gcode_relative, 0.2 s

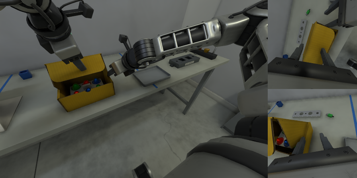R 510 -145 93, 72 30 -62, 37 -93 -1, 50. L 484 -19 189, 54 -13 -83, -84 -11 -53, 59. Base. Head -28 42. Camera 112 -39 337, 66 -35 -67, -47 -88 0

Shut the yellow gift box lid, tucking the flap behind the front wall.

T1 G91 G1 X0.0 Y0.0 Z0.0 A0.0 B0.0 C0.0 S50.4
T2 G91 G1 X1.7 Y-0.6 Z-17.2 A-0.3 B1.6 C0.2 S59.6
